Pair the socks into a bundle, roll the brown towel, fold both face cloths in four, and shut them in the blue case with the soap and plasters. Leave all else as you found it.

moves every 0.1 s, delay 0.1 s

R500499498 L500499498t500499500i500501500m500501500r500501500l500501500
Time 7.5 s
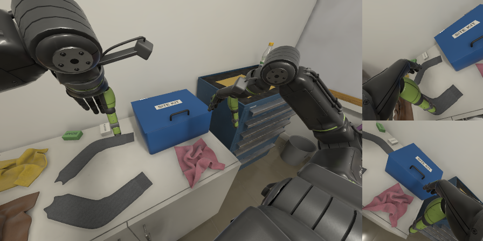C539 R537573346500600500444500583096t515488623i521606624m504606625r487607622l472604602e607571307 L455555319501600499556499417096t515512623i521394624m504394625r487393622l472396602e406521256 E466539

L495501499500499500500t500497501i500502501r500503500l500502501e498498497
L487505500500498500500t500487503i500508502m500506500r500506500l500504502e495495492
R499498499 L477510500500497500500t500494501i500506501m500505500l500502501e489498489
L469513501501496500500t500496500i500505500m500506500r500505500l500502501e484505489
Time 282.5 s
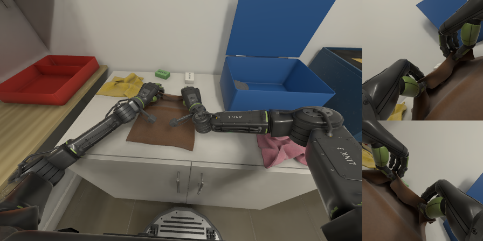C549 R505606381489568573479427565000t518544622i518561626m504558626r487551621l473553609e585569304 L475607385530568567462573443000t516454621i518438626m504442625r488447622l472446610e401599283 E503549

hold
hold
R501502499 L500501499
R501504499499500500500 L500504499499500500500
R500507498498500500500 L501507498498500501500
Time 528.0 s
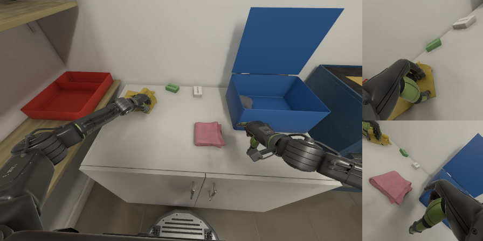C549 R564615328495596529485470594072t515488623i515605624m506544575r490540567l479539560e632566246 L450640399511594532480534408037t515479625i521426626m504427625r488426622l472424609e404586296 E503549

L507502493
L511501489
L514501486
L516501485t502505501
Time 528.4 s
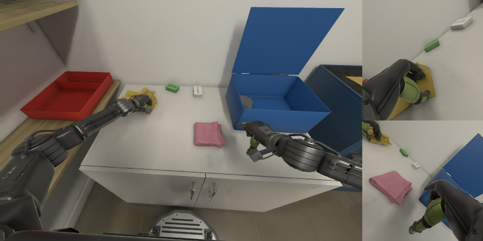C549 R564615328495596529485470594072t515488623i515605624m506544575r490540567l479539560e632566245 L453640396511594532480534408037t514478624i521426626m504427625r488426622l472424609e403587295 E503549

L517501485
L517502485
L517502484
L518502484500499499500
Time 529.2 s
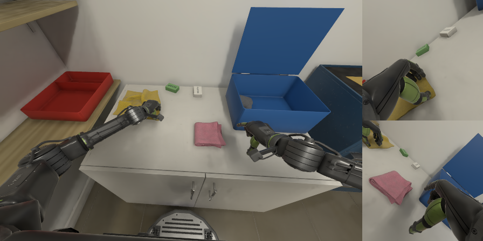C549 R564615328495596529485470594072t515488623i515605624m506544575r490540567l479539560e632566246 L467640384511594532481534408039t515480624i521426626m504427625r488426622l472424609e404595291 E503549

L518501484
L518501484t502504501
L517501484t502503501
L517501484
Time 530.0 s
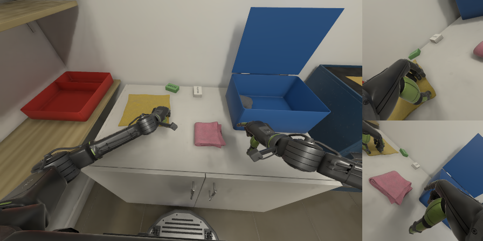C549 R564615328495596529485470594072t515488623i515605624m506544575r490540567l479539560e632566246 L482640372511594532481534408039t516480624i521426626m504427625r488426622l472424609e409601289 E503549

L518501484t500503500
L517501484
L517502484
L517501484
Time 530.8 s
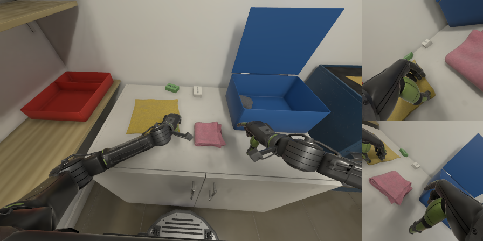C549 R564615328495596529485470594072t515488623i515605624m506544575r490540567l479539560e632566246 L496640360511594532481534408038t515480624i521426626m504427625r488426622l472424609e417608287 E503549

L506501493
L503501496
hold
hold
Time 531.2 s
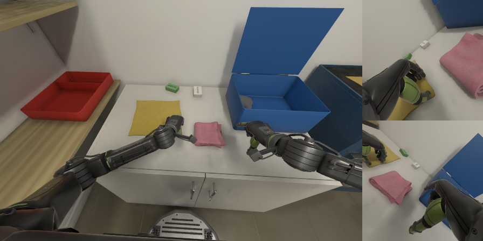C549 R564615328495596529485470594072t515488623i515605624m506544575r490540567l479539560e632566246 L499640358511594532481534408038t515480624i521426626m504427625r488426622l472424609e419609287 E503549

Lt501503501
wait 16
Lt501504500
hold
hold
hold
hold
hold
hold
hold
hold
hold
hold
hold
hold
Lt502503501
hold
hold
hold
hold
hold
hold
hold
Lt501503500
hold
hold
hold
hold
Lt502504500
hold
hold
R496499501499500500500 L498494498499500499500
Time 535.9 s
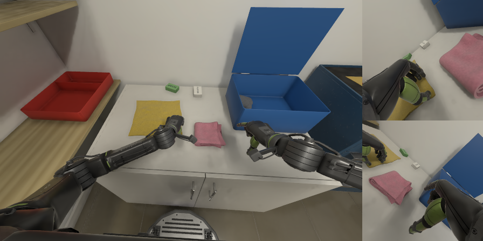C549 R564615328495596529485470594072t515488623i515605624m506544575r490540567l479539560e632566246 L499640357511594532481534408039t516480624i521426626m504427625r488426622l472424609e419609287 E503549

R492500503 L495487497498500499500t501503501
R487501505498500499500 L491483498498500500500
R483502506497500499500t500501501i500499501 L487482498497500500500t499500500i500498500m500498500r500498500l500498500
R479502507497500500500 L483483497496500500500t499499500
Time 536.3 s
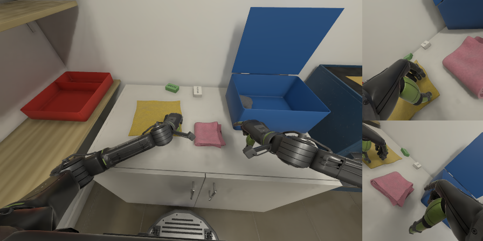C549 R560616330495596526485473595072t515488623i515605624m506544575r490540567l479539560e631569249 L497635357512595529481531407042t517483625i521426626m504426625r488426622l472424609e417607288 E503549

R477503508497500500500t500503501i500497501 L479485497495500500500t499502500i500495500m500495500r500495500l500495500
R474504509497500500500 L475487497495499500500
R473504509497500501500t500504501i499497501 L472490497496499501500t499504500i500495500m500495500r500495500l500495500e478486499
R474504508498500501500 L472493498497499501500t499505500i500496500m500495500r500495500l500495500
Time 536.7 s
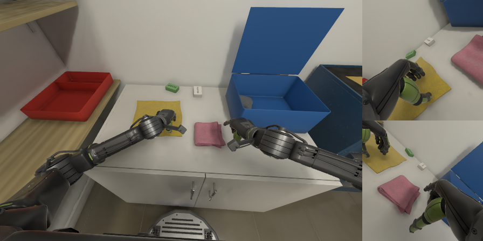C549 R550618333494597522485478596068t515490624i515602625m506544575r490540567l479539560e625577260 L487630355511597523481525405048t516485625i521421626m504422626r488421622l472419609e410603288 E503549

R476504507498500501500t500503501i500497501 L474495498497499501500t500505500i500496500m500496500r500495500l500495500
R481503505499500501500t500505502i500493502m500500499r500501499l500500499 L479497498497499501500t500504500i500497500m500496500r500496500
R487502503499500501500t500502500i500499500m500500499 L485498498m500498500
R493500501t500506501i500494501 L492498499
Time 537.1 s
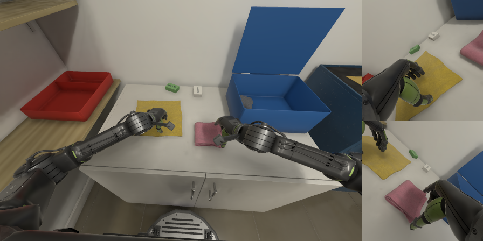C549 R542620336493598519485480597060t515496625i515597626m506544574r490540566l478539560e619583269 L477628355509598519482520404058t515490625i521417626m504416626r488416622l472414609e402598286 E503549

Rt501515502i501486502m500500497r500500497l501500497 Li500499500
Rt500501500i500503499m500500501r500499500l501500500 L500499499
R500499499t500505501i500502500m500500499r500500499l501500499
Rt500509500i500497500m500500497r500500497l500501498
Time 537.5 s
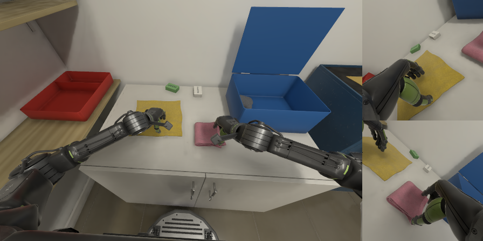C549 R540620336493598518485481597047t515503626i515587628m506544573r490540565l479539558e617584271 L476628355509598519482520404060t515491625i521416626m504416626r487415622l472414609e401597285 E503549

Rt500512501m500500497r500500497l501500497 Lt500502500i499497500m500505498r500501500
Rm500500497r500500497l501500498 Lt500509501i498490501m500519489r500516495l501506501
Rt500504500i500497500m500500497r500500497l501501498 Lt500516500i496483500m501537469r501538477l504529495
Rm500500497l500500498 Lt500518498i495484498m502533461r502540458l507547473
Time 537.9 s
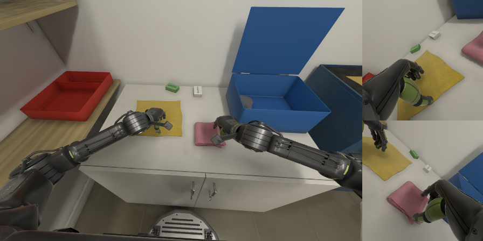C549 R540620336492598518485481597034t515514627i516582629m506544569r490540561l479539555e617584271 L476628354509598519482520404063t515497626i519408626m504430618r487427619l473418610e401597285 E503549

Rm500500497r500501497l500500498 Li496490497m502518464r503525456l506537455
Ri500499500m500500497r500501497l500500498 Lt500506498l502514460
Rm500500497l500501498 Lm500501491l500501480
Rm500501497r500501498 Li500497499m500500497l500499493
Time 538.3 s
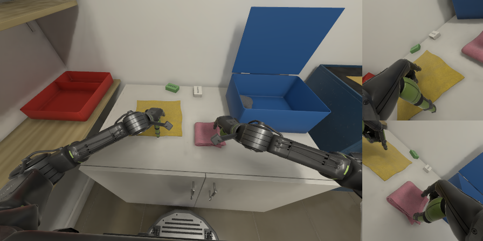C549 R540620336492598518485481597031t515515627i516580629m506544565r490541558l479540553e617584271 L476628354509598519482520404069t515511623i515398625m506457576r490461571l478461565e401597285 E503549

Rl500501499 Lr500499495l501500496
Rt500479498i500520497m500499511r500499509l500499508 Lr500499496l501500498
Rm500499511 Ll500500499
hold
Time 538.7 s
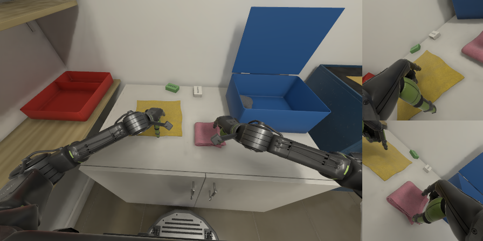C549 R540620336492598518485481597047t515505627i515591627m506543569r490540562l479540556e617584271 L476628354509598519482520404071t515512623i515396624m506457575r490460567l479461560e401597285 E503549

hold
Rt500498499
R498499500t500499500i500499500 L499499499499500500500t500499501i500499500
R494499501t500505501i500493501m500500499r500500499l501500499 L495499499
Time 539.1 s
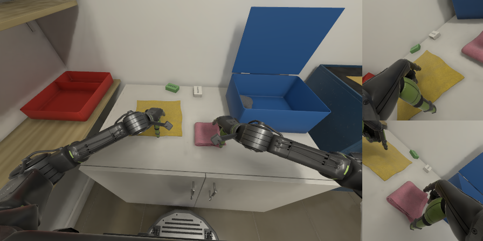C549 R540620336492598518485481597062t515495625i516599626m506544574r490540566l478539560e617584271 L476628354509598519482520404071t515512623i515396624m506457575r490460566l478461560e401597285 E503549

R489499503499500500500t500503500i500497500m500500501r499500500l501500500e493500511 L490499500499500500500t500496501i500502500
R484500506498500500500t500511502i500490502m500500499r500500499l500500499 L486500499498499500500t500497501i500502501
R481500507498500500500t500500499i500499499m500500501r500500501l500499500 L482500499498499500500t500495501i500504501
R479501507498500500500t500500499 L481500499498499500500t500494502i500508502m500500499r500500499l501500499
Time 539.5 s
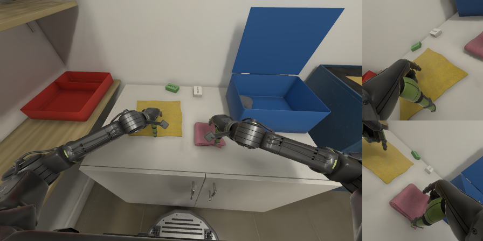C549 R535621339492598516485483597051t515501626i516591627m506544574r490540565l479539559e614584275 L472628354509598516483518403067t515509624i515397625m506457575r490460566l478461560e398596284 E503549

R478502507498500500500t500497498l500500501 L480499499498499500500t500496500i500506501m500500499l501500500
R478503508498500500500t500501499i500499499 L481500499497499500500t500499500i500502500
R478503508498500500500t500504500i500495500 L482501499497500500500t500496501i500504501m500500499r500500499l500500499
R479503507498500500500t500505500 L482501499498500500500t500497500i500503500m500500501r500500501l500499500
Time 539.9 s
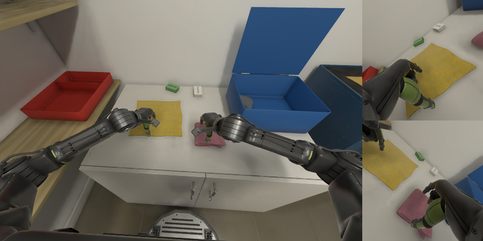C549 R526622342492599513485486598052t515500624i516591625m506544575r490540566l478539560e606588283 L463629354509599513484514402059t515504625i515404626m506457574r490460566l479461559e393593281 E503549

R480503507498500500500t500507501i500493501m500500499r500500499l500500499 L483501499498499500500t500496499m500500501
R481504507498500500500t499501500i499498500m500500499r500500499 L484501499498499500500t500495499i500500499l500500501
R482505506498500500500t499504500i499496500m499500500r499500500l501500500 L484501499498500501500t500493499i500501499
R482505506498500500500t500502500m500500501r500500501e483501511 L485501499498500501500t500496500i500503500r500500499
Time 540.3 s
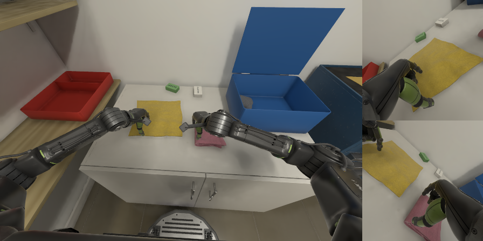C549 R517624345492599509485490598044t515506625i515586626m506544574r490540566l478539559e597590289 L456630354509599510485511402051t515498625i515407626m506457574r490460567l479461560e389590277 E503549

R483505506t500503500i500496500e483500511 L486501499498500500500t500496500i500504500
R484505506499500500500t500503500i500497500 L487501499498500500500t500496500i500505500
R484505506499500500500i500495500 L486502499498500500500t500496500i500509500
R484506505498500500500t500503500 L487503499t500496500i500504500e493491496
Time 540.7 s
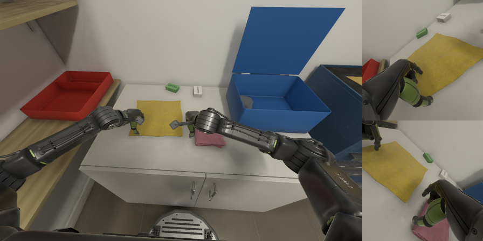C549 R509627348493600507485492599038t515509625i515581626m506544575r490540566l479539560e590591293 L450631354508599506485508401042t515492624i515413626m506457574r490460566l478461560e386588275 E503549

R485508505t500499500i500499500 L488505499499500500500t500496500i500504500e494493496
R486509505499500501500t501510499i501490499m500500498r500500498l500500499 L489506499498500500500i500504500
R487510505499500501500t500505500i500495500m500500499r500500499l499500500 L489508499t500497500
R488510504499500500500t500503500i500495500l500499500 L490508499499500500500t500497500i500505500
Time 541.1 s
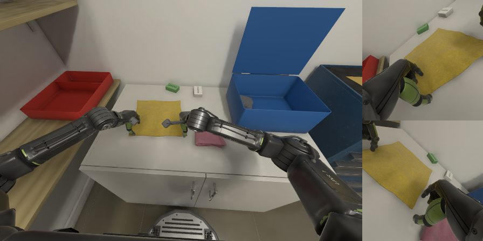C549 R503631351492600504485495599029t515515624i515574625m506544574r490540566l479539559e582592295 L444634354509600504485505401035t515488624i515419626m506457574r490460566l478461560e383585273 E503549

R488511504499500500500t500511499i501487498m500500498r500500498l500500498 L491509499499500500500t500491500i500505500
R489510504t500504500i500499500m500500501r500500501l501500500 L492508499499500500500t500496500i500505500
R491508503t500504500i500502500 L493507499t500496500i500506500
R495506501500500500500 L495505499499500500500t500497500
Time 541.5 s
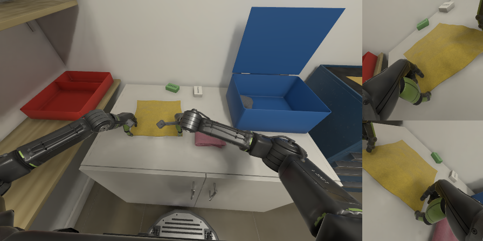C549 R497636353492600502485496599019t515522624i516568625m506544573r490540565l479539559e577594296 L440638354509600503485504401026t515482624i515425626m506457574r490460566l478461560e382585271 E503549

R497504501t500501500 L498503499t500496500
Lt500496499i500506499m500500499l500500499
Lt500498500i500501500m500499500l501500500
Li500499500m500499500
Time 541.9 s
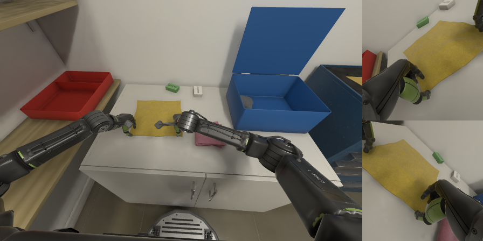C549 R496637354492600502485497599020t515522624i515571625m506544574r490540566l479539559e574595297 L439639354509600502485503401019t515477624i515431625m506457574r490460566l478461559e382585270 E503549

Lm500500501
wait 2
L502498499
R502499499
hold
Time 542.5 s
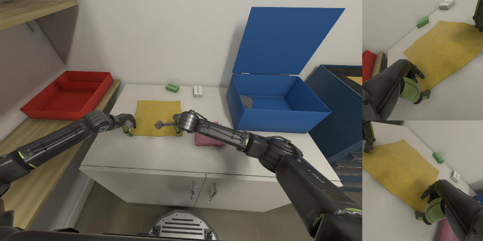C549 R496637354492600502485497599020t515522624i515571625m506544574r490540566l479539559e574595297 L439639354509600502485503401020t515477625i515429626m506456575r490460566l479461560e382585270 E503549

hold
R501501499 L501500500
R501503500 L501503500
R501504500 L501504500
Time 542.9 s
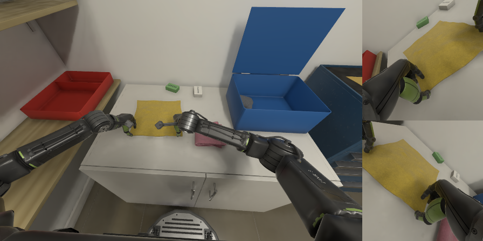C549 R496638354492600502485496599020t515522624i515571625m506544574r490540566l479539559e575595296 L439639354509600502485503401020t515477625i515429626m506456575r490460566l479461560e382585271 E503549

R500503500 L501504500
R500503500 L501503500
R500503500 L501503499
R501502500
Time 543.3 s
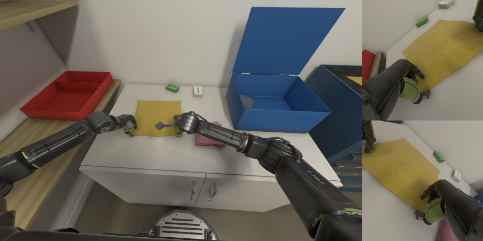C549 R496640354492600502485497599020t515522624i515571625m506544574r490540566l479539559e574596296 L439641354509600502485503401020t515477625i515429626m506456575r490460566l479461560e383586271 E503549

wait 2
L500499499
hold
R501500499 L501500499
R500501499 L501501499i499500500
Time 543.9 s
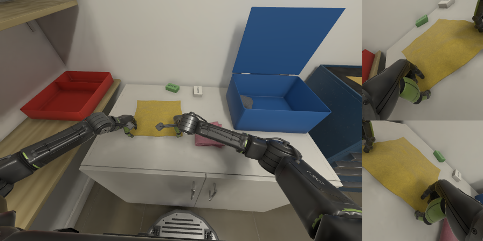C549 R496640354492600502485497599020t515522624i515571625m506544574r490540566l479539559e574596296 L439642354509600502485503401020t515477625i515429625m506456575r490460566l479461560e383586271 E503549

R500502499 L501502499
R500502499
R501502499
R501502499 L500502499500500501500
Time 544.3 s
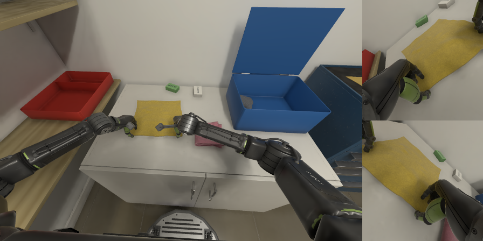C549 R496641355492600503485496599020t515522624i515571625m506544574r490540566l479539559e574596296 L439642354509600502485504401020t515477625i515429625m506456575r490460566l479461560e383586271 E503549

R501503499499500500500i499500500
Lt500499500i500501500
Rt500505499i500496499m500500499r500500499 Lt500494499i501506499m500500499l500500499
R501502499t501510498i501491498m500500497r500500497l500500498 Lt500490498i501510498m500500497r500500497l500500497
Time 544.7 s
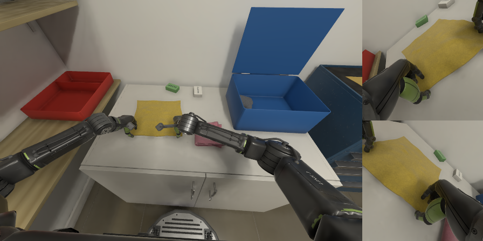C549 R496641355492600502485497599020t515522624i515571625m506544574r490540566l479539559e573596296 L439642355509600503485504401020t515477624i515429625m506456575r490460566l479461560e383587271 E503549

Rt501514497i501488498 L501502499t500489498i501510498
Rm500500497r500500497l501500497 Lt501491498i501509498m500500497r500500497l501500497
R501502498t500507499i501493499m500500497r500500497 L501501498t501494499i501507499m500500497r500500497l501499498
Rt500504499i501495499m500500497r500500497l501501497 Lt500498500i500503500m500500497l501499498
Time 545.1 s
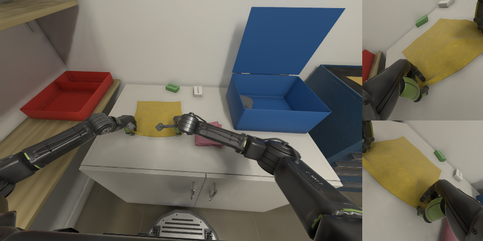C549 R496642355492600502485497599002t516535622i516561623m507544571r490540563l479539557e573597296 L439643355509600502485504401002t516465622i516440623m507456571r490460562l479461556e383587271 E503549

Rt500502500i501498500m500500497r500500497 Lt500501501i500500501m500500497r500500497l500500498
R501502498t500499501i500501501m500500497r500500497l500500498 L501502499t499502501i499499501m500500497r500499497l500500498
Rt499497501i499502501m500500497r500501498l500500498 Lt499502501i499498501r500499499l500499499
R501503498t499497501i499503501m500501498l500501499 Lr500498500l500499500
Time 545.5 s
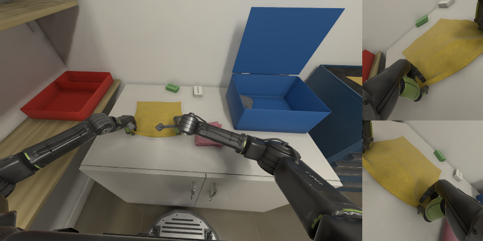C549 R496642355492600502485497599000t516536622i517559623m507544567r491540559l479540554e573597296 L439643355509600503485504401002t516466623i516442624m507456567r490460559l479460553e383587271 E503549

Rt499497501m500500501r499502500l500501500 L500502498m500500502r500499502l500500502
Ri499504501r499501501l500500501 Lt500501500
Rt500497501i499504502m500499503r500500502l500500502 Lt500502500i500496501r500500502l501501502
Rt500495501i499505502m500498504l501498503 Lt499504501i499495502m499499503r500501503l501501503
Rt500494501i499506502m500498504r500498504l501498503 Lt500505501i499494501m499499504r500501505l500501504
R502503499t500498501i499505502m499501506r500499506l500499505 Lt500503501i499495501r500501503
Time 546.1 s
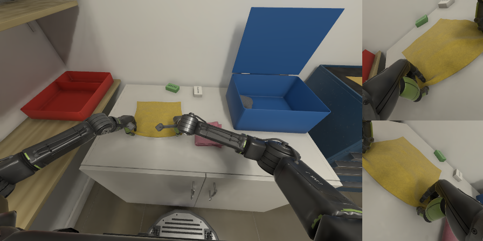C549 R496642355492600502485497599004t515533623i516560624m507543569r490541560l479540555e573597296 L439643355509600503485504401004t515468623i516441624m506456569r490459562l479460556e383587271 E503549

Rt500504500i500500501m499502503r500500504l500500503 Lm500500502r500500502
Rt501509498i501496499m500501499r500501499l500501499 Li499496502m500500502
R502503499i501495499m500500497r500500497l501500497 Lt500498500i500499501m500501502
Rt500504499i500498499m500500497r500500497l501500497 L500502499t500493498i500504499m500501499r499500498l500500498
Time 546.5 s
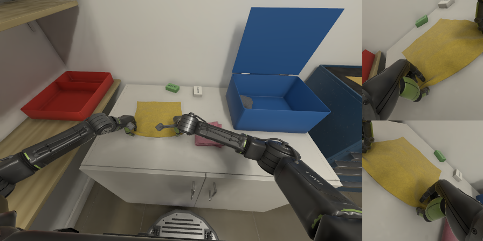C549 R496642355492600502485497599003t516534623i516560624m506543573r490540565l479539559e573597296 L439643355509600503485504401007t515469624i516438625m506456573r491460566l478461559e383587271 E503549

Rt499499501i499501501m500500497r500500497l501500498 Lt500493499i500503499m500500497r500500497l501500497
Rt500500501i499500500m500500497 Lt500495499i500503499m500500497r500500497
Rt500505499i500496499m500500497r500501498l500501498 L501501498t501493498i501506498m500500497r500500497l501499497
Rt500508498i501493498m500500497r500501498 Lt500492498i501507498m500500497r500500497
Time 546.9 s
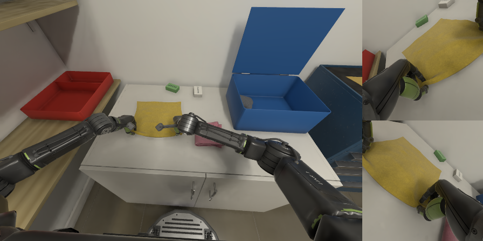C549 R496642355492600502485497599000t516537623i516558624m506543569r491540561l479539555e573597296 L439643355509600503485504401000t516463623i516441624m506456571r490460563l479461557e383587271 E503549

Rt500508497i501493498m500500497r499501497l500501498 Lt500493498i501507498m500500497r500500497l500500498
Ri501493498l500501498 L501502499t500493498m500500497r500500497l500500498
R501503498t500507498m500501498r499501498 Li501507498m500500497l500499498
Rm500501498r500501498l500501498 Lt500493498i501507498m500500497r500499498l500499498
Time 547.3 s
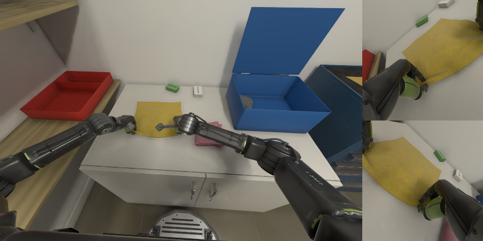C549 R496642355492600502485497599000t516539623i516557624m506543565r490541558l479540553e573597296 L439643355509600503485504401000t516461623i516443624m506456568r490460559l479460554e383587271 E503549

Ri501493498 Lm500500497
Rt500508498i501492498m500501499r500501499l500501499 Lt500492498r500499498l500499499
Li501508498m500499498r499499499l500499499
Rt500509497i501491497 Lt500492497r499499499
Lt500491497r499499499
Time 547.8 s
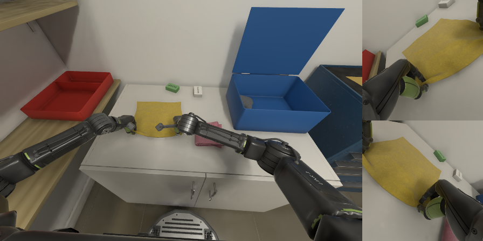C549 R496642355492600502485497599000t516539623i516556624m506545563r490543556l478542551e573597296 L439643355509600503485504401000t516461623i516443624m506455563r490459557l478458551e383587271 E503549

Li502509497r500498499
hold
hold
L501502498i501509497
hold
R502503498
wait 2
R501500498 L500500498
R501498498 L500497497
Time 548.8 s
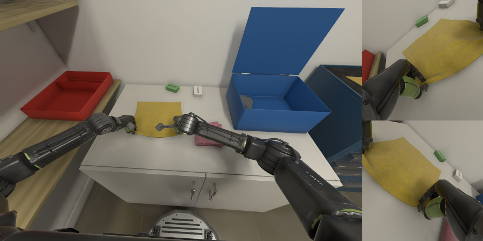C549 R496642355492600502485497599000t516539623i516556624m506545563r490543556l478542551e573597296 L439643355509600503485504401000t516461623i516444624m506455563r490457556l478458551e383587271 E503549

R501495497 L501494497
R501491497 L501490497
R500488497 L501487497
R500487497 L501487497
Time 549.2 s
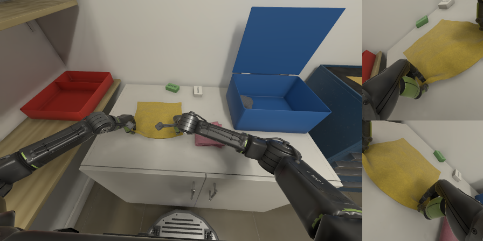C549 R496639354492600502485497599000t516540623i516556624m506545563r490543556l478542551e574596296 L439640353508600502485503401000t516461623i516444624m506455563r490457556l478458551e382586270 E503549

R500488497 L501488497
R500490498 L501489498
R500492498 L501491498
R500494498 L501494498
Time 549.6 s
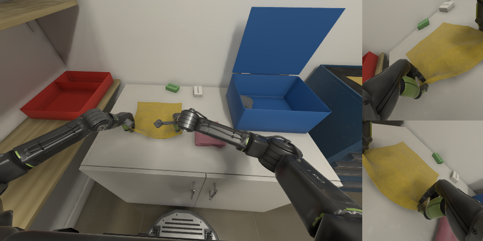C549 R496635353492600502485497599000t516540623i516556624m506545563r490543556l478542551e574595297 L439636353508600502485503401000t516461623i516444624m506455563r490457556l478458551e381584270 E503549

hold
hold
hold
R501494497501500500500 L501494498501499500500
R502489495503500500500 L501489496503499500500
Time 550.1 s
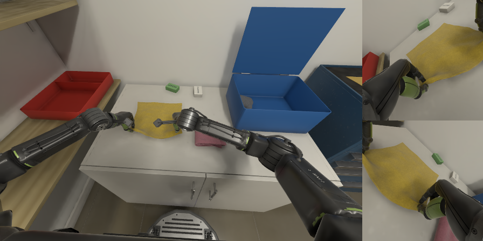C549 R495634353492600502485497599000t516540623i516556624m506545563r490543556l478542551e574594297 L440635352508600502485503401000t516461623i516444624m506455563r490457556l478458551e381583270 E503549

R503485494504500500500 L502485494504500501500
R503482492505500500500 L502482492505500501500
R502479491506500500500e506494502 L502478492506500500500
R502477491507500500500 L502477491506500500500t500491497
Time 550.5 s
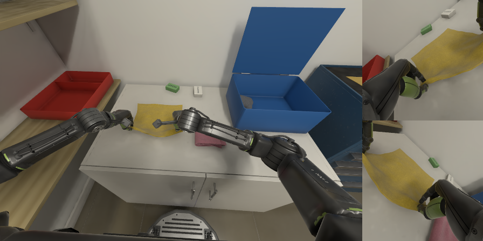C549 R496627350492599508485491598000t516540623i516556624m506545563r490543556l478542551e576594297 L440628350508599509486510402000t516461623i516444624m506455563r490457556l478458551e379581268 E503549

R502477491506500500500 L502477491506500500500
R501477491506500500500 L501477491506500500500
R501476491506500500500 L501476492506500500500t500491497
R501476491505500500500 L501476492505500500500
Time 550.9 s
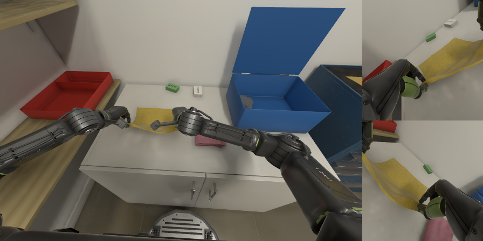C549 R496618347493598518485481597000t516540623i516556624m506545563r490543556l478542551e578591298 L440618347508598518486519403000t516460623i516443624m506455563r490457556l478458551e376577264 E503549

R501476492505500500500 L500476492505500500500
R500477492505500500500e500491505 L500477491505500500500
R500480491505500500500 L500480491505500500500
R501483491504500500500 L500483491504500500500
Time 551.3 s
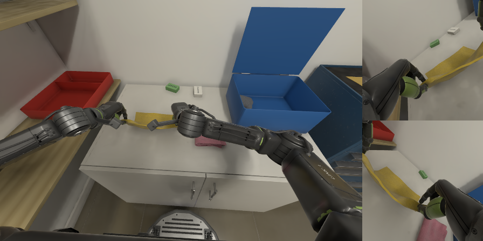C549 R496608344493596526485474595000t516540623i516557624m506545563r490543556l478542551e578589299 L440609344508596525486526405000t516460623i516443625m506455563r490457556l478458551e373573261 E503549

R500488492503500500500 L501487492503501500500
R500491494502500500500 L501491493503501500500
R501495496 L501495496
L501498498
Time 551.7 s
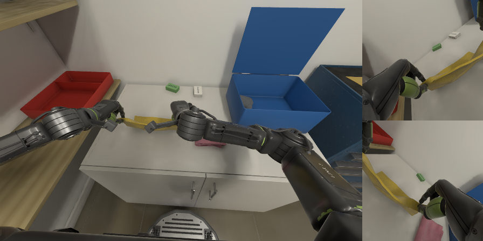C549 R496603342493595529485470594000t516540623i516557624m506545563r490543556l478542551e577587300 L440604342508595530485531406000t516460623i516443625m506455563r490457556l478458551e371569258 E503549

hold
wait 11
R501499499501500500500
hold
R500502497 L501502498
